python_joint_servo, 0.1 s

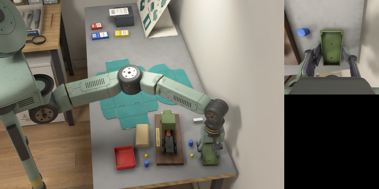R joints 7 98 96 56 80 89 55, 770 -385 20, 0 0 -100, 88 -47 0, 62. Torso joints 600. Base. Camera 145 -1025 1183, 33 64 -69, 88 -47 -2
arm.servo_j([0.127, 1.706, 1.676, 0.980, 1.400, 1.559, 0.960])
arm.gripper.move(0.062)
torso.move(0.600)
base.move(0.000, 0.000, 0.000)

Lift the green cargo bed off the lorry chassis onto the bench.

arm.servo_j([0.128, 1.706, 1.676, 0.979, 1.400, 1.560, 0.961])
arm.gripper.move(0.070)
